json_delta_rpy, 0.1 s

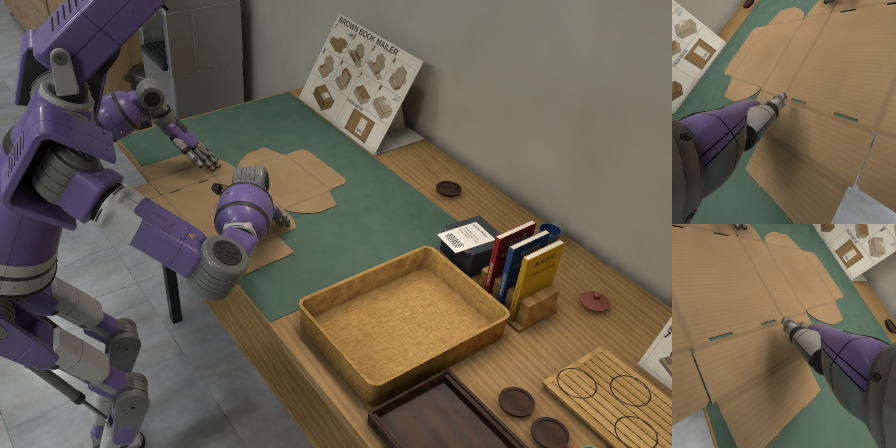R 445 -39 819, -15 -19 -97, 62 74 -25, 30, tips 55 104 75, 27 143 97, 5 153 102, -18 145 97. L 317 356 818, -24 7 -97, -94 22 25, 29, tips 56 -104 74, 26 -141 101, 5 -154 101, -18 -145 97. Base. Camera 144 -1343 1894, 28 74 -60, 94 -33 4

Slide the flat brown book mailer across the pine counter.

{"right": {"position": {"x": -3.9, "y": -14.8, "z": 0.4}, "rotation": {"roll": 0.0, "pitch": -0.1, "yaw": -0.5}, "grip": 0.28, "middle": {"middle_x": -0.3, "middle_y": -1.6, "middle_z": 0.9}}, "left": {"position": {"x": 2.2, "y": -12.9, "z": -0.1}, "rotation": {"roll": -0.1, "pitch": -0.1, "yaw": -1.0}, "grip": 0.28}}
